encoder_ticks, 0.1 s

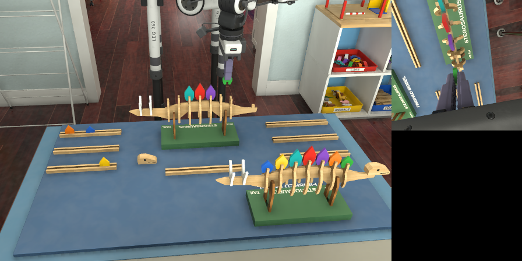R joints -76 100 80 124 76 93 40, 620 82 252, 0 -1 -100, -100 -1 0, 5. Torso joints 660. Base. Camera 1569 -99 739, -81 7 -59, 8 100 1
1188,3183,2954,3457,2910,3105,2503,5,660,0,0,2048

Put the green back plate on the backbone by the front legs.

1170,3155,2992,3465,2957,3091,2521,0,659,0,0,2048
